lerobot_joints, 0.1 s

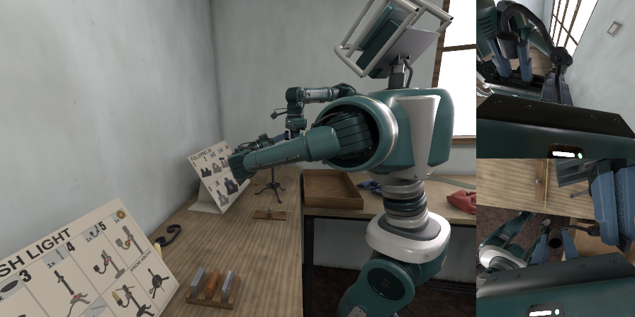R joints 107 18 -90 104 -73 91 -150, 376 -4 293, 1 1 -100, 83 -55 0, 26. L joints 70 21 -81 65 3 83 -99, 448 -35 331, -53 -78 34, 83 -56 0, 5. Torso joints 474. Base. Camera -197 761 498, 76 -60 -25, -64 -77 -7
{"right_j1.pos": 107.3, "right_j2.pos": 17.9, "right_j3.pos": -89.7, "right_j4.pos": 104.3, "right_j5.pos": -73.0, "right_j6.pos": 90.5, "right_j7.pos": -150.0, "right_grip.pos": 24, "left_j1.pos": 70.1, "left_j2.pos": 20.8, "left_j3.pos": -81.3, "left_j4.pos": 65.2, "left_j5.pos": 3.3, "left_j6.pos": 82.8, "left_j7.pos": -99.3, "left_grip.pos": 5, "t1.pos": 473.7, "forward.pos": 0.0, "left.pos": 0.0, "turn_left.pos": 0.0}

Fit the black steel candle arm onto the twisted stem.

{"right_j1.pos": 107.3, "right_j2.pos": 18.0, "right_j3.pos": -89.7, "right_j4.pos": 104.3, "right_j5.pos": -73.1, "right_j6.pos": 90.5, "right_j7.pos": -150.0, "right_grip.pos": 0, "left_j1.pos": 69.8, "left_j2.pos": 20.8, "left_j3.pos": -81.1, "left_j4.pos": 65.4, "left_j5.pos": 3.4, "left_j6.pos": 82.9, "left_j7.pos": -99.6, "left_grip.pos": 37, "t1.pos": 473.7, "forward.pos": 0.0, "left.pos": 0.0, "turn_left.pos": 0.0}
